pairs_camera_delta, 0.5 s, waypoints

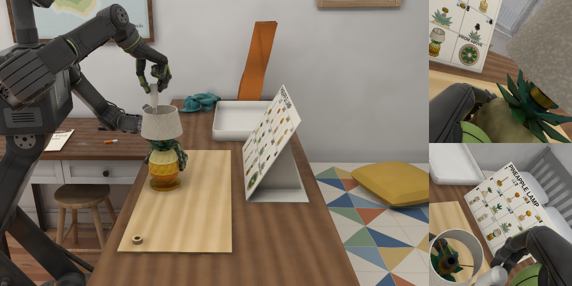R -175 -157 1182, 1 93 38, 84 -21 49, 18, tips 15 31 124, 24 65 125, 6 63 124, -10 42 56, -22 42 51. L -164 61 1344, -13 67 -73, -99 -4 14, 96, tips 15 10 124, 21 -106 124, 4 -102 125, -13 -101 122, -28 -98 106. Base. Camera 650, -1 -93 -38

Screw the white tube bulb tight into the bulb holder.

R: position x=+8 y=+11 z=+75 rotation rx=+0.3 ry=-11.5 rz=-4.8 grip=-15 thumb thumb_x=+0 thumb_y=+11 thumb_z=-3 index index_x=-1 index_y=-7 index_z=-2 middle middle_x=+0 middle_y=-4 middle_z=-2 ring ring_x=+0 ring_y=+0 ring_z=+0 little little_x=+1 little_y=-1 little_z=+0 | L: position x=-2 y=+1 z=-1 rotation rx=+0.0 ry=+0.1 rz=+0.2 grip=-12 thumb thumb_x=+0 thumb_y=-14 thumb_z=+3 index index_x=+0 index_y=+9 index_z=+3 middle middle_x=+0 middle_y=+6 middle_z=+0 ring ring_x=+1 ring_y=+2 ring_z=+0 little little_x=+0 little_y=+0 little_z=+0 | base forward=+0 left=+0 turn_left=+0.0
